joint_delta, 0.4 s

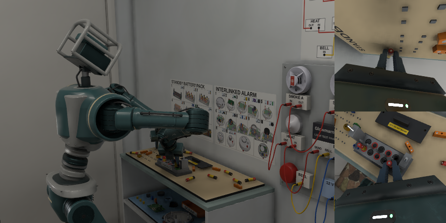R joints 89 42 -115 127 -144 48 -114, 415 -55 72, 46 42 -78, 68 -73 0, 13. L joints 93 35 -126 82 -115 77 -50, 548 352 28, 19 57 -80, -95 31 0, 18. Torso joints 401. Base. Camera -473 -1561 646, 48 85 -19, 87 -50 -3

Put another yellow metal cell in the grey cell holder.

R483495498490481499505488 B500500500
